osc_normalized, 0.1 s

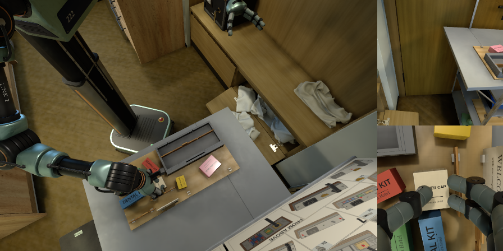R 442 -430 92, 22 8 -97, 66 -74 8, 15, tips 0 -16 146, 12 15 147, -12 15 147. L 636 268 257, 55 -81 -20, -82 -57 6, 126, tips 0 75 145, 12 -74 147, -12 -74 147. Base. Camera 602 -469 830, -14 38 -91, 96 26 -4

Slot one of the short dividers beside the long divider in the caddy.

[-0.035, -0.142, -0.027, -0.086, 0.095, 0.006, 0.77, 0.000, 0.000, 0.000, 0.000, 0.000, 0.000, 0.000, 0.000, 0.000, 0.000, 0.000, 0.000, 0.000, 0.000, 0.000, -1.00, 0.000, 0.000, 0.000, 0.000, 0.000, 0.000, 0.000, 0.000, 0.000, 0.000, 0.000, 0.000]
